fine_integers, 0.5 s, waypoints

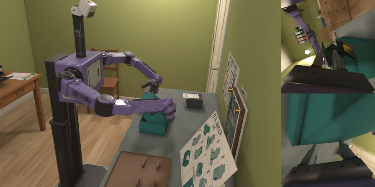R 613 -41 94, 0 71 -71, -50 62 61, 69. L 456 110 159, -16 -97 -16, 48 7 -87, 30. Base. Camera 693 -1318 795, -18 90 -40, 98 20 2
61308,-4150,9364,-7002,26441,10911,6941,45639,11037,15928,7107,21285,-18845,2980,0,0,0

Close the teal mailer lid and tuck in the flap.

61266,-4171,9361,-7002,26438,10903,6941,44344,9389,23914,3126,27534,-13329,0,4,-3,-3
